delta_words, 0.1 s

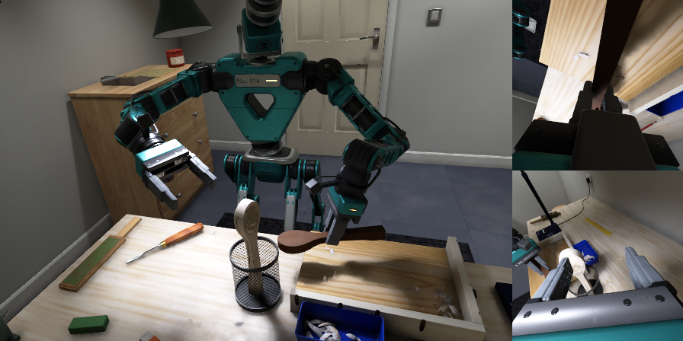R -147 320 541, 67 37 -64, -69 0 -72, 83. L 138 509 613, -27 96 -1, 6 0 -100, 19. Camera 608, -4 47 88, 100 8 0

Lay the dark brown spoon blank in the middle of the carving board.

R right 0 L right 35 down 8 near 19 ccw 9 close 19
